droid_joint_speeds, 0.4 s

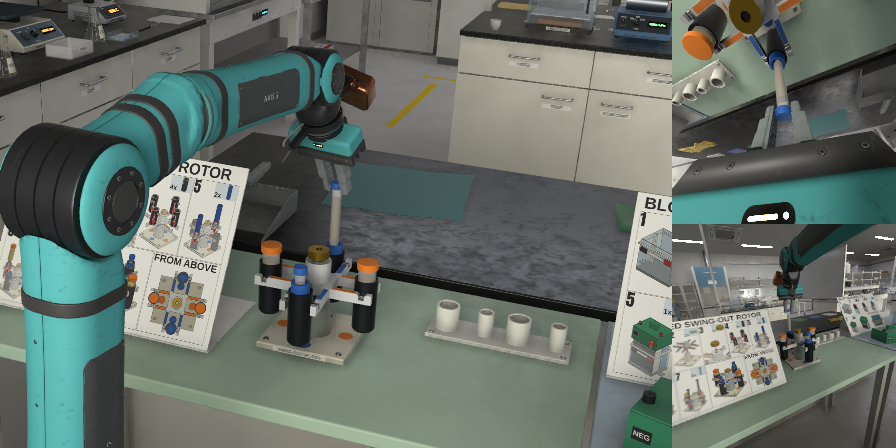R joints 26 -3 96 -3 59 7, 662 -300 1043, 39 -24 -89, 53 85 0, 21. Camera -808 -219 1570, 92 -5 -38, -3 -100 6

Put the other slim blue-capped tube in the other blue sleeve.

[0.00, 0.01, 0.19, -0.01, -0.19, 0.01, 0.87]
